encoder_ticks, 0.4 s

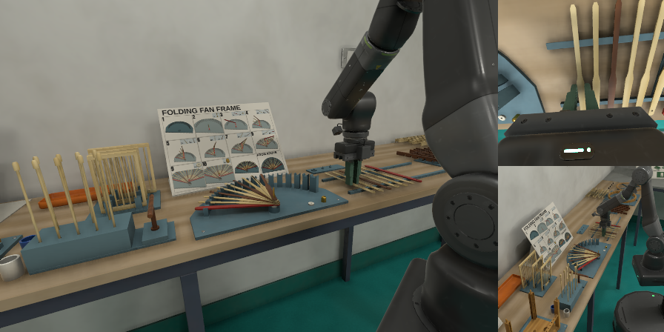R joints 32 28 103 0 49 -8, 365 -267 14, 0 0 -100, -41 -91 0, 13. Torso joints 334. Base. Camera 97 425 266, 70 -67 -27, -70 -71 -6
2411,2366,3214,2050,2610,1956,13,334,0,0,2048

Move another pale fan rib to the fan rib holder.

2411,2368,3213,2051,2610,1957,28,334,0,0,2048
